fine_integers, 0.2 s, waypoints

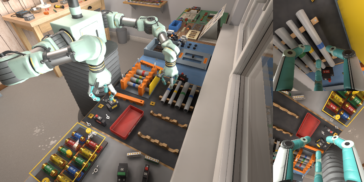R 449 -337 1011, 0 0 -100, -100 0 0, 50, tips 0 -33 147, 28 16 147, -29 17 147. L 639 61 832, 10 0 -99, -99 0 -10, 49, tips 0 32 147, 28 -16 147, -28 -16 147. Base. Camera 812 -667 1492, -36 61 -70, 88 48 -4
44864,-33708,101064,-22175,22209,-49,4977,0,-3290,14667,2828,1637,14662,-2862,1656,14654,63918,6136,83191,-21650,21712,-1130,4916,0,3220,14680,2835,-1636,14704,-2837,-1649,14689,0,0,0

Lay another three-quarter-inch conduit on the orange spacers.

44865,-33693,101057,-22183,22215,-55,5010,0,-3341,14727,2822,1643,14662,-2859,1657,14655,64172,6212,81103,-21656,21708,-1153,4916,0,3217,14684,2893,-1690,14710,-2826,-1661,14686,-5,-21,-1
